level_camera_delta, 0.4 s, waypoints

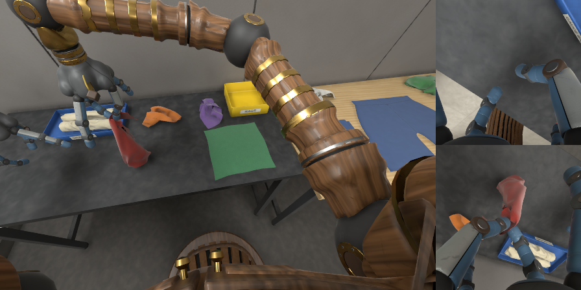R -340 387 398, 0 100 0, -99 0 17, 0, tips 0 -9 179, 116 0 177, 0 10 179, -119 0 176. L -683 510 330, 0 100 0, -17 0 99, 40, tips 0 30 179, 146 0 157, 0 -30 179, -146 0 158. Base. Head -10 54. Camera 649, 0 81 59, 100 0 0

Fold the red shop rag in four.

R465453501500500500500t500512493i500500500m500483490r500500500 L500500500500500500501t500500500i500500500r499500500 B500500500
